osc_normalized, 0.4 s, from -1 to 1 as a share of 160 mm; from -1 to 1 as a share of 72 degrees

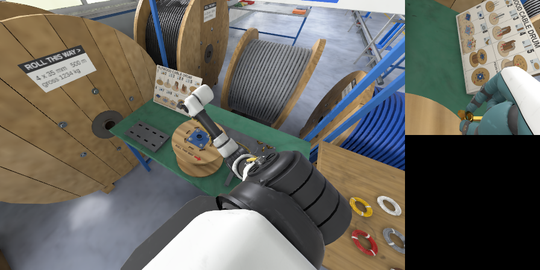R 530 -391 1011, 1 -3 -100, 98 -22 2, 3, tips 15 34 125, 16 60 125, 7 45 63, -10 43 56, -22 41 51. Base. Head -41 51. Camera 62 -61 1546, 47 -41 -79, -65 -76 0

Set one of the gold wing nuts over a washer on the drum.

[-0.056, 0.022, 0.037, -0.001, -0.007, 0.000, 1.00, 0.000, 0.000, 0.000, 0.000, 0.000, 0.000, 0.000, 0.000, 0.000, 0.000, 0.000, 0.000, 0.000, 0.000, 0.000, -0.452, 0.198, -0.008, 0.000, 0.000]
